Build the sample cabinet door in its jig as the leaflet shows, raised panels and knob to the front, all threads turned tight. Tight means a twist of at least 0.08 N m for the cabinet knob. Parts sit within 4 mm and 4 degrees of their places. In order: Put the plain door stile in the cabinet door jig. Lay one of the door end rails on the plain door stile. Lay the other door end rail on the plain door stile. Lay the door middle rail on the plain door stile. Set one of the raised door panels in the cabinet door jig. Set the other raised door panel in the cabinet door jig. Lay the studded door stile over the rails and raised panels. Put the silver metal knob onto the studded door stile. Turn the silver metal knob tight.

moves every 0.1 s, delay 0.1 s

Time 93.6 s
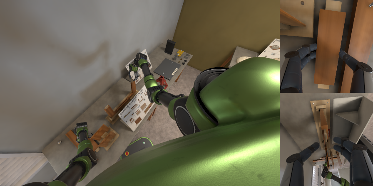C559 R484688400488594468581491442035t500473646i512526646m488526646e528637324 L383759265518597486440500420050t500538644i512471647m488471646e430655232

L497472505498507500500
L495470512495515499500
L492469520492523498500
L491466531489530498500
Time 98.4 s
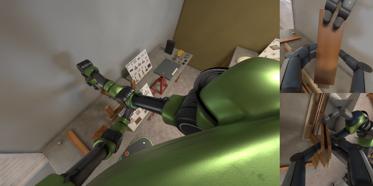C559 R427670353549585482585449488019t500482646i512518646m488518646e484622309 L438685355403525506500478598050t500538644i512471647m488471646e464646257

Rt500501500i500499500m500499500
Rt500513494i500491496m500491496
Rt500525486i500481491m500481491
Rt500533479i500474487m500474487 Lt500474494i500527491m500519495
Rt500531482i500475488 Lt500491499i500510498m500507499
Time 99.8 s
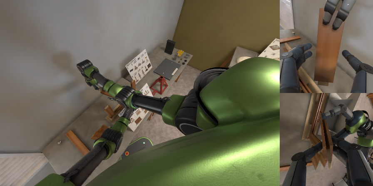C559 R427670353549585482585449488012t500486644i512515646m488515646e484622309 L438685355403525506500478598079t500550645i512454646m488454646e464646257

hold
L501498498
L507495497
L515492495500500499500
L521489488502501498500
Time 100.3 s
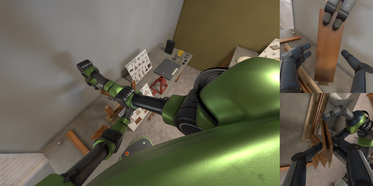C559 R427670353549585482585449488012t500486644i512515646m488515646e484622309 L438685354403525506500478598078t500548646i512452647m488453646e464646257

L523489479505501495500t500496500i500504500m500505500
L518492463509502491500t500489500i500512500m500512500
R501499498500501500500 L510497449512503487500t500489500i500512500m500512500
R507504501500504503500 L497503438514502482500t500488500i500512500m500512500
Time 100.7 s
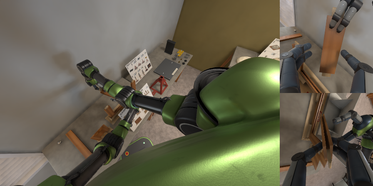C559 R427670353549585481585449488012t500486644i512515646m488515646e484622309 L446681346406532510500472596065t500542646i512459647m488460646e462652243

R514509504499507507500 L485507432515501478500t500488500i500512500m500512500
R524517509499512512500t500529484i500474487m500474487 L475511430514498473500t500496499i500503500m500503500
R533523513498516516500 L470514431512495470500t500484496i500512498m500512498
R543529515498520520500 L470515433509492467500t500498500i500502500m500501500
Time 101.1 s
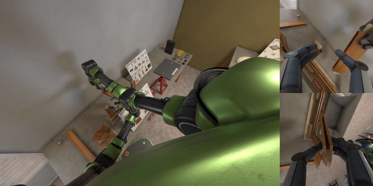C559 R432674355538589476588457480012t500486644i512515646m488515646e494631310 L441685324418555518491457590044t500531645i512469647m488470647e450659217

R550532516498523523500 L473515435506489464500t500487497i500511498m500511498
R552532515499524524500 L478514436503487462500t500503502i500500501m500499501
R550531513500524523500 L483513437501487461500
R542528509500520520500 L487514437500487460500m500497501
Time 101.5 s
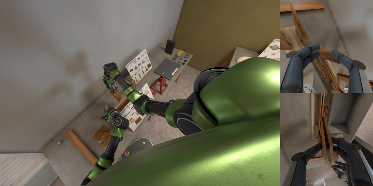C559 R447685361506595469588480457012t500486644i512515646m488515646e515646303 L432691301447584514461461584029t500523644i512476646m488476646e442657194

R532525506500515515500 L489515438501487461500
R519522503500509509500 L492516440502486463500t500501500
R510520502500505504500 L494517444502485466500
R504513501 L497517452502485471500
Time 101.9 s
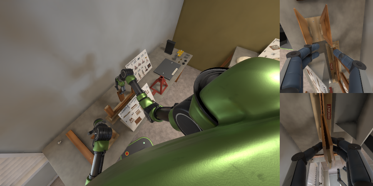C559 R456693363485594469582494443012t500486644i512515646m488515646e524651298 L429696283484598510438482576035t500527646i512474647m488474646e446653178

L499516459501487476500
L502513469501489483500
L502510477500492488500
R501499499 L502506486500495493500
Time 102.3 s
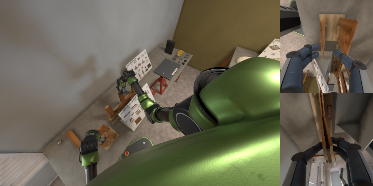C559 R457697364483594469581495441012t500486644i512515646m488515646e525652297 L429702267514598512423503564035t500527646i512474647m488474646e464646167

hold
hold
hold
hold
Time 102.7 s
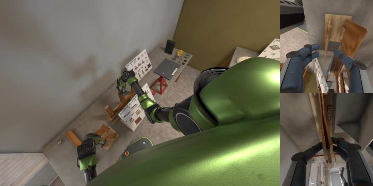C559 R457697364483594469581495442012t500486644i512515646m488515646e525652297 L429704265519597513422507562035t500527646i512474647m488474646e466646167

hold
hold
R500499500
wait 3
R501499499
